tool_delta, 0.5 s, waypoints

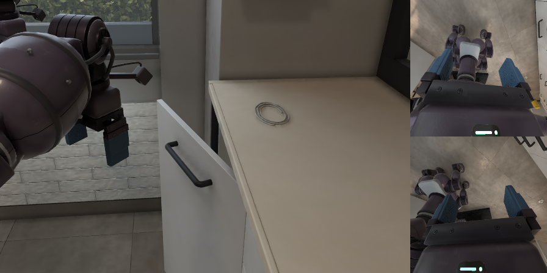R -174 328 577, 2 100 3, 79 1 -61, 94. L -459 308 944, 0 100 0, 78 0 -62, 94. Camera 1372, 1 47 88, 100 -1 0

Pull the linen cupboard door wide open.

R609495613486558464500 L500500500
